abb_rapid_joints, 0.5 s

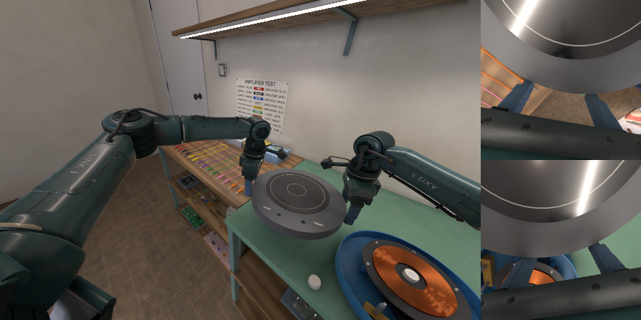R joints 80 26 -71 77 -103 103 -41, 542 -146 108, -2 -3 -100, 100 -2 -2, 80. L joints 101 27 -104 78 100 -85 -39, 540 150 115, 0 4 -100, -100 -4 0, 80. Torso joints 329. Base. Camera 114 32 480, 80 30 -51, 35 -94 0
T_ROB_R: MoveAbsJ [79.9,25.8,-71.2,76.8,-102.8,103.4,-40.9], vmax, fine, tool0;
T_ROB_R: g_MoveTo 79.9;
T_ROB_L: MoveAbsJ [101.1,27.5,-104.1,78.4,100.3,-85.2,-38.9], vmax, fine, tool0;
T_ROB_L: g_MoveTo 80.1;
Set_torso [328.8];
Set_base [0.0,0.0,0.0];

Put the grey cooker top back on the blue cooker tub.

T_ROB_R: MoveAbsJ [79.9,24.9,-70.9,77.1,-102.2,102.7,-40.4], vmax, fine, tool0;
T_ROB_R: g_MoveTo 79.6;
T_ROB_L: MoveAbsJ [101.1,27.0,-103.2,79.0,101.2,-84.4,-38.9], vmax, fine, tool0;
T_ROB_L: g_MoveTo 79.8;
Set_base [-18.5,-15.9,-6.0];
